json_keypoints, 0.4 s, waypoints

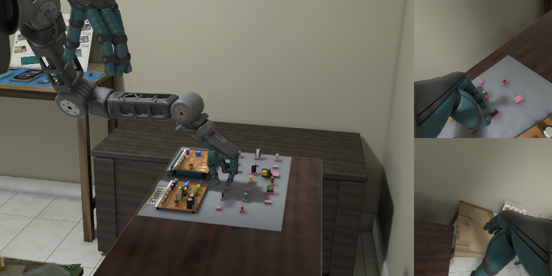R 632 -71 507, 0 0 -100, 100 0 0, 96, tips 15 -12 123, 21 106 124, 4 106 125, -13 107 122. L 426 537 47, 0 -1 -100, -89 -45 0, 4, tips 15 -33 125, 16 -61 126, 6 -44 74, -10 -40 66. Base. Camera 1262 -611 682, -58 74 -34, 78 62 2
{"right": {"points": [632.4, -71.1, 626.6, 574.3, -71.1, 506.6, 690.3, -71.1, 506.5], "thumb": [15.0, -12.0, 123.1], "index": [21.1, 105.6, 124.2], "middle": [4.0, 106.3, 125.3], "ring": [-12.5, 106.7, 121.6]}, "left": {"points": [426.0, 537.4, 166.6, 415.5, 531.2, 46.6, 437.4, 542.2, 46.6], "thumb": [14.9, -33.0, 124.6], "index": [15.7, -61.3, 125.9], "middle": [6.1, -43.8, 73.8], "ring": [-10.0, -40.4, 65.6]}, "base": [0.0, 0.0, 0.000]}

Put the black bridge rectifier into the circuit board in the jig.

{"right": {"points": [632.4, -71.1, 626.3, 574.4, -71.2, 506.3, 690.4, -71.1, 506.3], "thumb": [14.9, -12.0, 123.1]}, "left": {"points": [434.4, 533.5, 146.4, 424.6, 527.5, 26.4, 445.1, 537.8, 26.4], "thumb": [14.8, -35.8, 124.5], "index": [15.6, -58.5, 125.9], "middle": [6.1, -43.3, 73.4], "ring": [-9.9, -40.4, 65.8]}, "base": [0.0, -0.1, 0.000]}
